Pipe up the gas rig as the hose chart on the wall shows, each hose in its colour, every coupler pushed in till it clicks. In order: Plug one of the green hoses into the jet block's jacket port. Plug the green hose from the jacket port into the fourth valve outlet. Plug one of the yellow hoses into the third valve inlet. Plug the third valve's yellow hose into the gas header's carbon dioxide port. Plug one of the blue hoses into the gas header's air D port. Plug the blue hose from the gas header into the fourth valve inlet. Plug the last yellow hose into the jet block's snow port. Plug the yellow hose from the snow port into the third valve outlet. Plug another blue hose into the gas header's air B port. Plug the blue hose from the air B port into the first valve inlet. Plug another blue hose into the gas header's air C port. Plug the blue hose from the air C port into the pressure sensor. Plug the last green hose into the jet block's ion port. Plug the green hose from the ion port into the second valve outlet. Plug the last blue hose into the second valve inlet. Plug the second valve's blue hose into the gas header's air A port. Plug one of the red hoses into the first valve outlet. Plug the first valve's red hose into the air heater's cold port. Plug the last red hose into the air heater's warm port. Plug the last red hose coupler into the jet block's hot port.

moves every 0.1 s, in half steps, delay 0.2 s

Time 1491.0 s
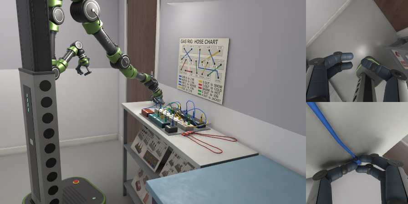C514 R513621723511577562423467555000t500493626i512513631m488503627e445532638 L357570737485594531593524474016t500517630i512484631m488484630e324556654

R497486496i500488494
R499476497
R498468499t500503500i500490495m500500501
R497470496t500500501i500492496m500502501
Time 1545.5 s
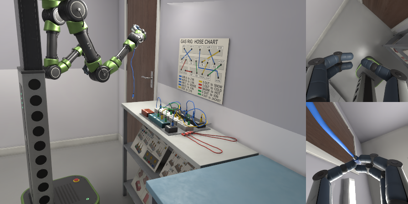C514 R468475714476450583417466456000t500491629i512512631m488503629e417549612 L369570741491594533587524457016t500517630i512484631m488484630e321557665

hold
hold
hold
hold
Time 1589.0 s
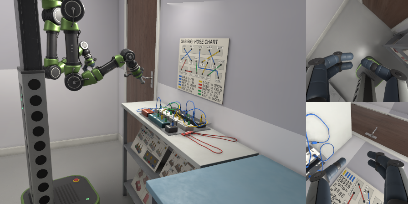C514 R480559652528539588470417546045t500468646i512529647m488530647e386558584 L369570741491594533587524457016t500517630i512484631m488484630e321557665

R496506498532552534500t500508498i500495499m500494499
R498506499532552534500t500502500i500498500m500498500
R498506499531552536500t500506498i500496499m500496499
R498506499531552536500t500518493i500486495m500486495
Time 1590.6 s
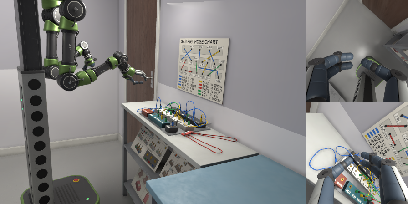C514 R483564651580547537559428462019t500481645i512518646m488517647e381557580 L369570741491594533587524457016t500517630i512484631m488484630e321557665

R509514500520552544500
R512516499520552544500
R513520500520552544500
R517524497518550543500
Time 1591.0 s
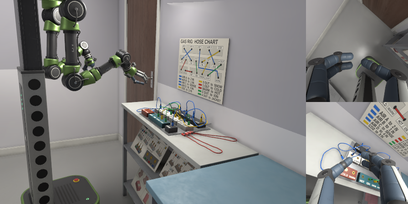C514 R485567651575562520559449437019t500481645i512518646m488517647e388558584 L369570741491594533587524457016t500517630i512484631m488484630e321557665

R520528497518550543500
R521534497518550545500
R528544498518550545500
R535556498517550547500
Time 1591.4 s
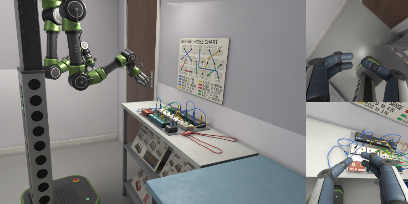C514 R488572650562578508548470418019t500481645i512518646m488517647e395557589 L369570741491594533587524457016t500517630i512484631m488484630e321557665

R544570498517548547500
R550586499517548547500
R552600500517548547500
R548604502514544543500
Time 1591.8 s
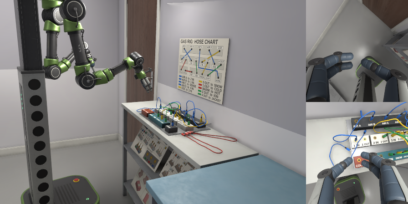C514 R493582650543590501531487406019t500481645i512518646m488517647e402557592 L369570741491594533587524457016t500517630i512484631m488484630e321557665

R537592503511536535500
R525570504508526524500
R513540502
hold
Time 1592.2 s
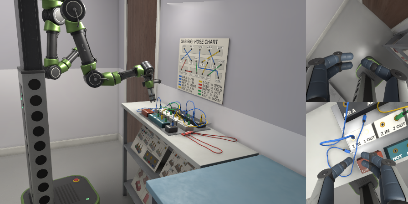C514 R500600651519598501508499400019t500481645i512518646m488517647e413554596 L370570741491594533587524457016t500517630i512484631m488484630e321557665

R498504499
hold
hold
hold
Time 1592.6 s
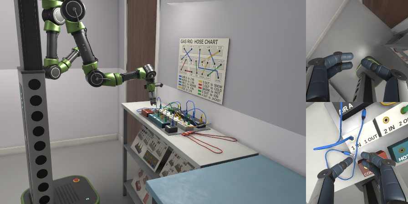C514 R501602651517599501505500400019t500481645i512518646m488517647e414554597 L369570741491594533587524457016t500517630i512484631m488484630e321557665

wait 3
R498510499
R497520501
R497534501
R495540502
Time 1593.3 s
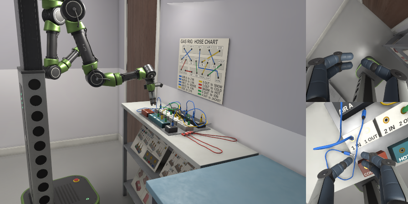C514 R501602651517599501505500400019t500481645i512518646m488517647e414554597 L369570741491594533587524457016t500517630i512484631m488484630e321557665

R496542503
R495538502
R497530501
R497522501
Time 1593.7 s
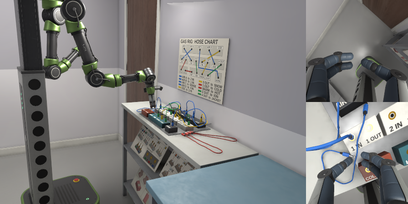C514 R501609652517599501505500400019t500481645i512518646m488517647e414554597 L369570741491594533587524457016t500517630i512484631m488484630e321557665

hold
R496508498
Rm500502500
hold
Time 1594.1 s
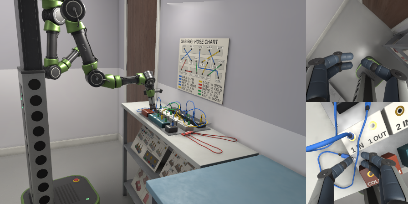C514 R501612652517598501505500400019t500481645i512518646m488516646e414554597 L369570741491594533587524457016t500517630i512484631m488484630e321557665

Rm500503501
Rm500504501
Rt500505500i500495500m500498501
Rm500497501
Rt500505500i500495500
Rt500505500i500495500m500496500
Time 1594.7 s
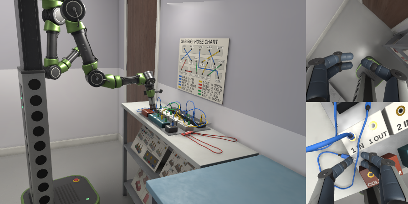C514 R501613652517598501505500400016t500483645i512516647m488515646e414554597 L369570741491594533587524457016t500517630i512484631m488484630e321557665

Rt500505500i500495500m500496500
Rt500505500i500495500m500495500
Rt500505500i500495500m500496500
Rt500505500i500495500m500495500
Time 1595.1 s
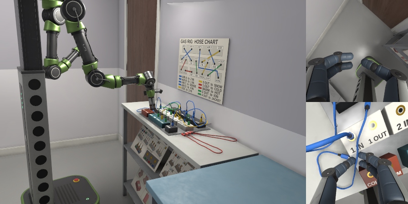C514 R501613652517599501505500400003t500489646i512510647m488510646e414554597 L369570741491594533587524457016t500517630i512484631m488484630e321557665

Rt500506500i500494500m500495500
Rt500506500i500494500m500495500
Rt500502499i500493499m500494499
Ri500496498m500493499
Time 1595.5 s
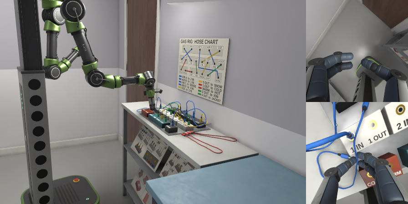C514 R501613652517599501505500400000t500491647i512507648m488508647e414554597 L369570741491594533587524457016t500517630i512484631m488484630e321557665

Rt500507497i500494497m500496498
Rt500513495i500492496m500493497
Rt500518493i500488495m500490495
Rt500518491i500487494m500489494
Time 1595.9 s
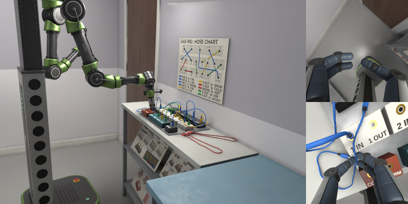C514 R501613652517599501505500400000t500491647i512506648m488506648e414554597 L369570741491594533587524457016t500517630i512484631m488484630e321557665

hold
Rt500516492
Rm500489495
hold
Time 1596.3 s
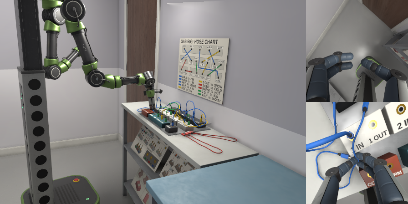C514 R501613652517599501505500400000t500494646i512504647m488506647e414554597 L369570741491594533587524457016t500517630i512484631m488484630e321557665

hold
hold
hold
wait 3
R499494497
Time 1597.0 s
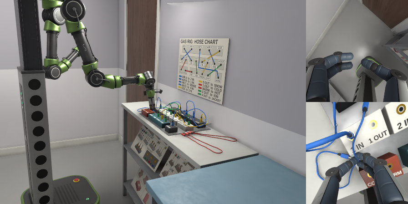C514 R501613652517599501505500400000t500494646i512504647m488506647e414554597 L369570741491594533587524457016t500517630i512484631m488484630e321557665

R500488496
R505478494
R511466492t500513494i500490496m500490496
R517452489t500509496i500493497m500493497
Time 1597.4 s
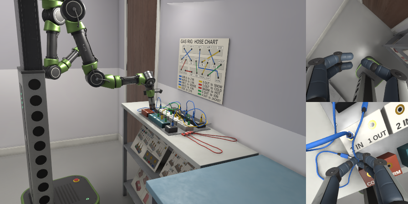C514 R501612652517599501505500400000t500495646i512504647m488506647e414554597 L369570741491594533587524457016t500517630i512484631m488484630e321557665

R521442486t500508497m500494498
R523436485
R523438485
R518448487i500493497
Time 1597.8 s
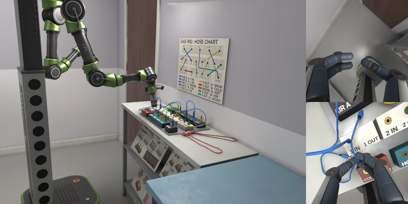C514 R503605650517599501505501400000t500494646i512505647m488506647e415553597 L369570741491594533587524457016t500517630i512484631m488484630e321557665

R513462491
R507476495
hold
hold
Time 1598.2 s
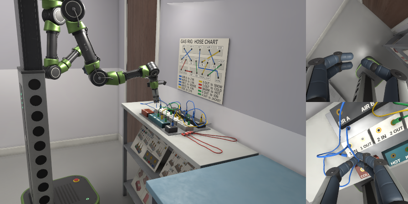C514 R507597648517599501505501400000t500495646i512505647m488506647e418552597 L369570741491594533587524457016t500517630i512484631m488484630e321557665

hold
R500478496500502496500
R503456495499502493500
R505428491500504487500
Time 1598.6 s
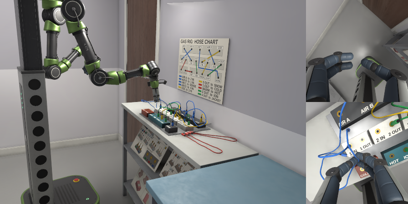C514 R507596648517598501505500400000t500495646i512505647m488506647e419552597 L369570741491594533587524457016t500517630i512484631m488484630e321557665

R503410490501506485500
R502398492501508480500
R499392493501508480500
R495392497500508478500
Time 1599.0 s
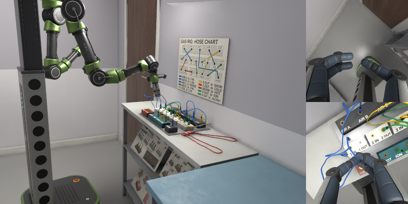C514 R508585647524597501503500400000t500495646i512505647m488506647e418552597 L369570741491594533587524457016t500517630i512484631m488484630e321557665

R490392502498510477500
R485394508499510475500
R478396513498512474500
R471398521498510474500
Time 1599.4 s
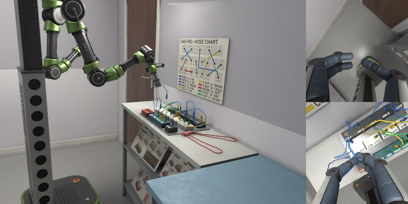C514 R508565646538593499497500400000t500495646i512505647m488506647e416553597 L369570741491594533587524457016t500517630i512484631m488484630e321557665

R464402527498510474500
R458406535498510477500
R452412541499508479500
R449418548498506481500
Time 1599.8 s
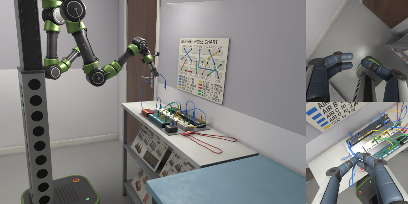C514 R503549651551586495491500400000t500495646i512505647m488506647e414553600 L369570741491594533587524457016t500517630i512484631m488484630e321557665

R444424552498504486500
R440432559498502490500
R440438566499500493500
R443446572
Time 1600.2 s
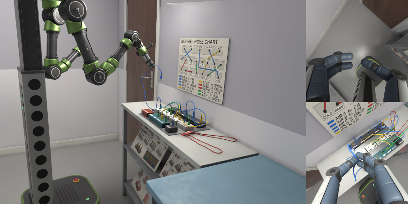C514 R496537658558581493488500401000t500495646i512505647m488506647e414552604 L369570741491594533587524457016t500517630i512484631m488484630e321557665

R450450580500498500500
R460458587501496503500
R470464595501492507500
R483474599502490510500
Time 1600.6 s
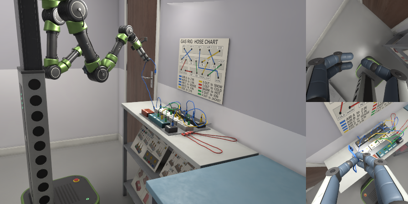C514 R487528670559580493489500401000t500495646i512505647m488506647e415550613 L369570741491594533587524457016t500517630i512484631m488484630e321557665

R494480600503488513500
R509488601502488514500
R523492599503488515500t500509496
R540496594503488517500t500510495i500492496m500492496
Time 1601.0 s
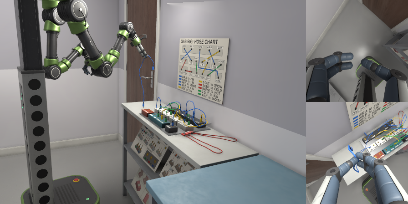C514 R484524687555583496494500400000t500495646i512505647m488506647e419544624 L369570741491594533587524457016t500517630i512484631m488484630e321557665

R552498587502488519500t500511495i500491496
R565502580502490519500t500512494i500490495m500491496
R571504572502490519500t500513493i500489495m500490495
R568506557503492517500t500515492i500488494m500489495
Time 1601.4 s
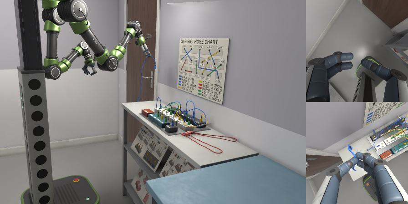C514 R491524703546589500500499400000t500495646i512505647m488506647e426535634 L369570741491594533587524457016t500517630i512484631m488484630e321557665

R555504542503494513500
R534502522503496508500t500514493
R516500508
Rt500512494i500489495m500490496
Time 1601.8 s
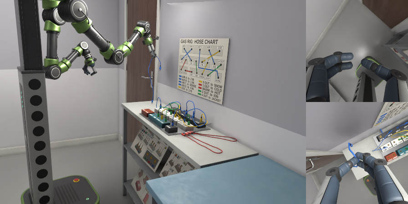C514 R501525713538592502504500400000t500495646i512505647m488506647e435525640 L369570741491594533587524457016t500517630i512484631m488484630e321557665

Rt500509496i500492497m500493497
Rt500507497i500493498m500494498
hold
Ri500493497
